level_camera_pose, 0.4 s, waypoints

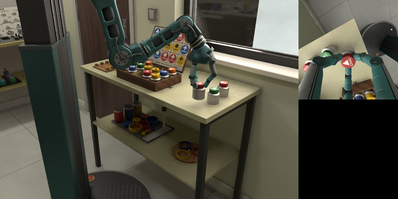R 196 409 1037, 0 100 0, -97 0 23, 32, tips 0 -24 152, 21 12 152, -20 12 152. Base. Camera 498, -1 42 91, 100 1 0
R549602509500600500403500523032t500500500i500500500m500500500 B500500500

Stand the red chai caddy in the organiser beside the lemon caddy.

R535595542500600500400500507017t500511495i487492494m513492493
